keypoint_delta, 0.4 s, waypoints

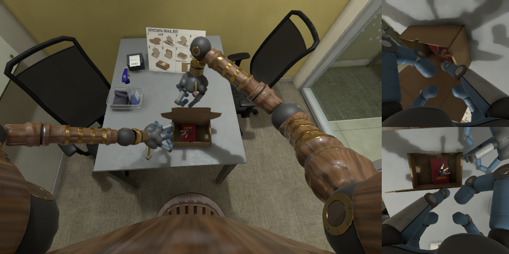R -3 715 511, -14 96 -26, -70 9 71, 14, tips 0 1 179, 34 0 132, 0 34 132, -34 0 132. L -117 896 423, 61 71 35, -61 71 -35, 15, tips 0 0 179, 35 0 132, 0 -34 132, -34 0 132. Base. Head 0 62. Camera 1006, 0 88 47, 100 0 0

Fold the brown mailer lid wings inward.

R499507503505505513498502519t500499501i500500500m500500500r500500501 L501513501502497501497503498i500500500m500500500r500500500 B500500500
